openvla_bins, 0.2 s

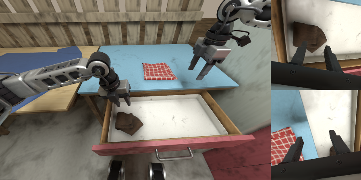R 259 -77 401, -3 69 72, 7 72 -69, 62. L -55 62 426, 25 65 72, 97 -12 -22, 40. Base. Head 3 46. Camera 504, 0 -70 -72

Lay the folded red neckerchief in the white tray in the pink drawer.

120 116 147 130 130 131 137 142 105 116 143 162 162 93 128 128 128 128 128
